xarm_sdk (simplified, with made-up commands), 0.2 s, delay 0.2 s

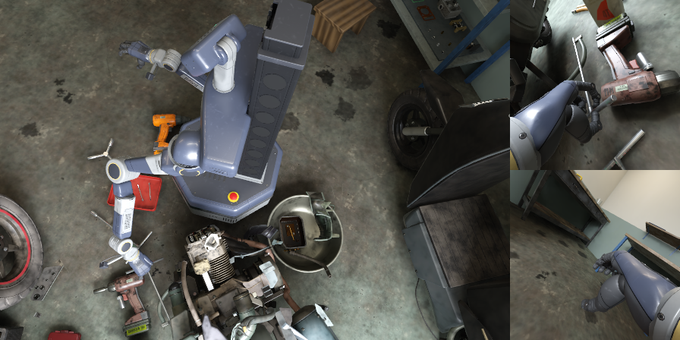R 509 -252 420, 55 -11 -83, 81 -17 56, 70, tips 14 5 125, 21 90 126, 4 90 125, -12 90 121, -27 90 109. L 241 543 71, 12 -12 -99, 78 -60 17, 0, tips 18 -37 106, 27 -55 107, 6 -45 63, -11 -43 56, -22 -42 51. Base. Camera -110 610 1641, -2 -38 -92, -97 -22 11
right.set_servo_cartesian([509.3, -251.9, 420.0, 145.6, 0.0, 78.5])
right.set_gripper_position(619)
right.move_thumb(14.5, 4.8, 124.7)
right.move_index(21.3, 89.6, 125.7)
right.move_middle(3.8, 89.7, 125.1)
right.move_ring(-12.5, 90.3, 121.3)
right.move_little(-27.1, 89.9, 108.9)
left.set_servo_cartesian([241.4, 543.1, 70.7, 170.4, 1.5, 52.1])
left.set_gripper_position(0)
left.move_thumb(17.6, -37.2, 106.3)
left.move_index(27.1, -55.3, 107.1)
left.move_middle(6.4, -45.0, 62.8)
left.move_ring(-10.5, -42.8, 56.2)
left.move_little(-21.9, -41.6, 51.4)
base.move(0.0, 0.0, 0.0)

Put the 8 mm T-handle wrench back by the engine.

right.set_servo_cartesian([509.3, -252.3, 419.8, 145.6, 0.0, 78.5])
right.set_gripper_position(620)
right.move_thumb(14.4, 4.1, 124.8)
right.move_index(21.3, 89.5, 125.8)
right.move_ring(-12.5, 90.1, 121.3)
right.move_little(-27.3, 91.7, 108.8)
left.set_servo_cartesian([241.6, 564.8, 96.2, 165.6, 2.2, 57.6])
left.move_thumb(20.4, -49.4, 99.1)
left.move_index(21.4, -46.1, 100.6)
left.move_middle(6.4, -45.0, 62.7)
left.move_ring(-10.8, -43.0, 55.9)
left.move_little(-21.5, -41.6, 51.4)
